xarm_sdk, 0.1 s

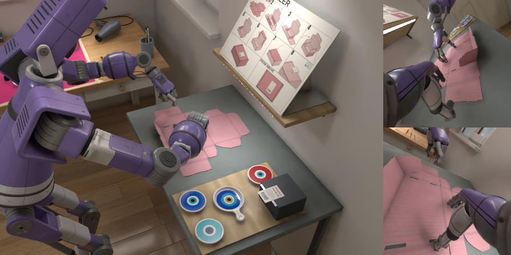R 572 -20 815, 3 2 -100, 57 82 4, 96, tips 14 -11 123, 21 103 125, 4 101 126, -12 103 122. L 549 220 843, 21 -9 -97, -31 94 -15, 35, tips 15 -12 111, 15 -81 112, 6 -43 75, -10 -40 66. Base. Camera 45 -1029 1891, 33 67 -66, 90 -44 0
right.set_servo_cartesian([572.3, -20.4, 815.4, 177.8, 0.7, 144.9])
right.set_gripper_position(850)
right.move_thumb(14.3, -11.1, 122.8)
right.move_index(20.8, 103.0, 125.1)
right.move_middle(4.0, 100.6, 125.6)
right.move_ring(-12.3, 103.0, 121.7)
left.set_servo_cartesian([548.6, 220.4, 843.0, -171.0, 9.6, -160.2])
left.set_gripper_position(309)
left.move_thumb(15.0, -12.1, 111.1)
left.move_index(15.3, -81.0, 112.0)
left.move_middle(6.4, -43.2, 74.7)
left.move_ring(-9.8, -40.5, 66.0)
base.move(0.0, 0.0, 0.0)

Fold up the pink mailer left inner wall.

right.set_servo_cartesian([568.0, -26.4, 797.5, 180.1, 0.2, 145.0])
right.set_gripper_position(739)
right.move_thumb(11.8, -4.0, 123.7)
right.move_index(20.6, 102.2, 125.1)
right.move_middle(5.1, 83.7, 127.4)
right.move_ring(-12.3, 102.9, 121.6)
left.set_servo_cartesian([551.3, 221.2, 817.9, -171.8, 9.8, -160.6])
left.set_gripper_position(310)
left.move_thumb(15.0, -11.7, 111.1)
left.move_middle(6.4, -43.2, 74.8)
left.move_ring(-9.8, -40.6, 66.1)
base.move(-0.2, 0.2, 0.0)
